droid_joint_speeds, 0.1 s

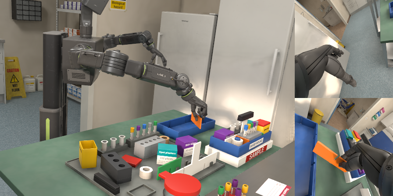R joints 103 57 -116 84 78 -36 30, 640 -331 115, 9 1 -100, 99 14 9, 0, tips 13 33 104, 20 43 106, 6 44 105, -8 36 47, -18 35 43. L joints 130 87 -114 123 78 -72 37, 456 359 229, 0 0 -100, -100 0 0, 81, tips 13 10 103, 18 -89 104, 3 -90 105, -11 -90 102, -24 -88 86. Torso joints 725. Base. Camera 384 -1642 552, 1 96 -27, 100 1 9

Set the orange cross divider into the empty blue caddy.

[-0.24, -0.39, 0.25, -0.26, 0.49, 0.00, -0.87, 1.00, 0.000, 0.000, 0.000, 0.000, 0.000, 0.000, 0.000, 0.000, 0.000, 0.000, 0.000, 0.000, 0.000, 0.000, 0.000, 0.00, 0.00, 0.00, 0.00, 0.00, 0.00, 0.00, 0.00, 0.000, 0.000, 0.000, 0.000, 0.000, 0.000, 0.000, 0.000, 0.000, 0.000, 0.000, 0.000, 0.000, 0.000, 0.000, 0.000, 0.000, 0.000, 0.00]
